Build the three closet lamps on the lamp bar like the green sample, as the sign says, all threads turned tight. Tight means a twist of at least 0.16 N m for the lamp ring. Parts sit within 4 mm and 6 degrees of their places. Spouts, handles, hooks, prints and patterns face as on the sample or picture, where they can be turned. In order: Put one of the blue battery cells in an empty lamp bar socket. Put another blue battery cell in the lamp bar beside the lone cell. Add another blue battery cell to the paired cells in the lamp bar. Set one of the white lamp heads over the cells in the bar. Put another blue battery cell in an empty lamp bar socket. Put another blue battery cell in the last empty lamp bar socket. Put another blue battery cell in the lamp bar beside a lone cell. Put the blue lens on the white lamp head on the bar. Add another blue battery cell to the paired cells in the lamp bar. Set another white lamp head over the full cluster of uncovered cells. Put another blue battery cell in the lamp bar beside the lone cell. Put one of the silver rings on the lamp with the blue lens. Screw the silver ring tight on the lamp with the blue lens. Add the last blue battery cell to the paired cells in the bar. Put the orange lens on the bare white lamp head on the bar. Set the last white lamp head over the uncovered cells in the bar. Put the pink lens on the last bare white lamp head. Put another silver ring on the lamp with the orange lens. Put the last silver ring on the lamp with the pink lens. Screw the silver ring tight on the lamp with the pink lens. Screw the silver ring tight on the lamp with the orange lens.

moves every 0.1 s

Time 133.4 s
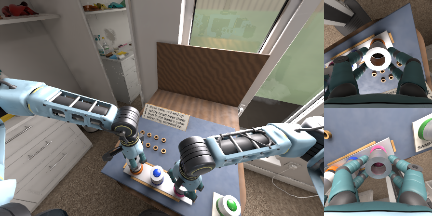C544 R518621278500600499569499428040t519473631i519529631m481528631r481474631e594561284 L470618298493600495436499576040t519528631i519471631m481473631r481526631e403534295

R500517499501500500500 L500522498
R500512499 L500521498
R500507499 L500517499
L499512499e504503503
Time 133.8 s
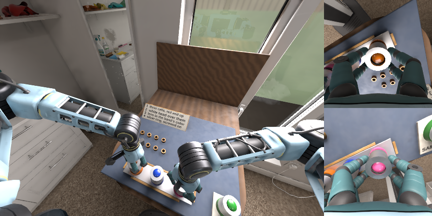C544 R518626278500600500569500428040t519473631i519529631m481528631r481474631e594563284 L470625298493600495436499576040t519528631i519471631m481473631r481526631e405538297

Re499497501 L500507499
hold
hold
Li501517496m501515496r501484495
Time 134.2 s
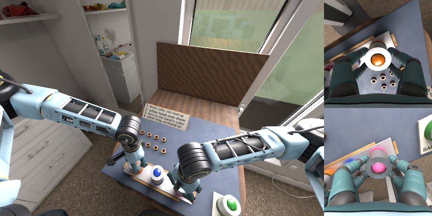C544 R518626278500600500569500428040t519473631i519529631m481528631r481474631e593562285 L470626298493600495436499576040t519528631i519472631m481474631r481526631e406537298

hold
hold
hold
R501500500500524500500 L500501499500525500500
